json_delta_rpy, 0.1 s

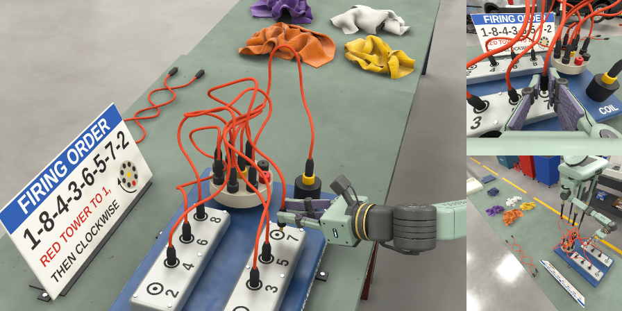R 515 616 141, 92 -17 -34, -18 -98 1, 14. Base. Camera 217 1504 911, 35 -75 -57, -91 -43 0

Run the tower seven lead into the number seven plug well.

{"arm": {"position": {"x": 1.0, "y": 0.0, "z": -0.5}, "grip": 0.00}}
